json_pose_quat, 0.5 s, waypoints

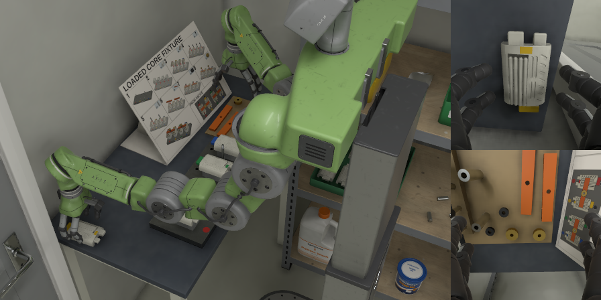R 453 -411 141, 0 0 -100, 100 1 0, 126, tips 18 -74 147, 18 74 147, -18 74 146, -18 -74 147. L 622 235 37, 0 0 -100, -9 100 0, 74, tips 18 45 146, 18 -46 146, -18 -46 147, -18 46 146. Base. Camera -235 961 1355, 34 -63 -70, -89 -46 -2
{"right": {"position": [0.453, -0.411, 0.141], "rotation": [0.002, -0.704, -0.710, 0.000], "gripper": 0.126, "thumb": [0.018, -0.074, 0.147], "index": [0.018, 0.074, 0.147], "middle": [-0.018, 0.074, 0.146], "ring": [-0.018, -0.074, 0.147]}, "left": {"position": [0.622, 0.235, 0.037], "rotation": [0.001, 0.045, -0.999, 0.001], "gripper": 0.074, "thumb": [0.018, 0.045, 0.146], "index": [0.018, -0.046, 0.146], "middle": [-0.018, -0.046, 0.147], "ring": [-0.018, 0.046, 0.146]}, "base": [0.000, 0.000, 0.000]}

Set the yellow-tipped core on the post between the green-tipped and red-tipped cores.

{"right": {"thumb": [0.018, -0.075, 0.147], "middle": [-0.018, 0.075, 0.146], "ring": [-0.018, -0.073, 0.147]}, "left": {"position": [0.623, 0.234, 0.009], "rotation": [-0.002, 0.041, -0.999, -0.002], "gripper": 0.056, "thumb": [0.018, 0.035, 0.146], "index": [0.018, -0.036, 0.146], "middle": [-0.018, -0.036, 0.147], "ring": [-0.018, 0.036, 0.146]}}
